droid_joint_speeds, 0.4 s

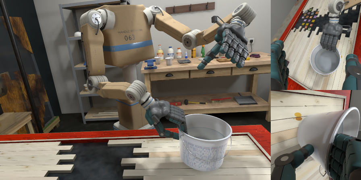R joints 8 12 92 -143 67 140, 575 -192 133, 50 42 -76, 58 49 65, 20, tips 0 -18 181, 43 27 183, 14 27 183, -14 27 183, -43 27 183. L joints 58 9 60 64 -99 -2, 652 -32 431, -5 -76 -64, -87 35 -35, 156, tips 0 97 180, 43 -93 183, 14 -93 183, -14 -93 183, -43 -93 183. Torso joints 733. Camera 1030 -767 595, -74 58 -32, 64 76 -10

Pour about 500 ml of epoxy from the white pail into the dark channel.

[-0.01, 0.03, 0.11, 0.00, 0.08, 0.08, 0.94, 0.000, 0.000, 0.000, 0.000, 0.000, 0.000, 0.000, 0.000, 0.000, 0.000, 0.000, 0.000, 0.000, 0.000, 0.000, 0.00, 0.00, 0.00, 0.00, 0.00, 0.00, 0.00, 0.000, 0.000, 0.000, 0.000, 0.000, 0.000, 0.000, 0.000, 0.000, 0.000, 0.000, 0.000, 0.000, 0.000, 0.000, 0.000]
